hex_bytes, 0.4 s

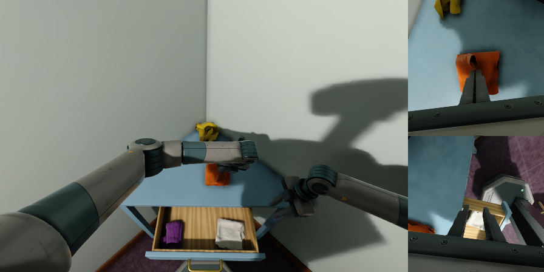R 284 724 239, -24 97 -1, 7 0 -100, 35. L 81 741 431, -27 93 26, 96 28 -2, 3. Base. Head 0 49. Camera 1596, 0 75 66, 100 0 0

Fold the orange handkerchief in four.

800800800800800800B9C7C29218C97EE8107F0FFF800800800800800
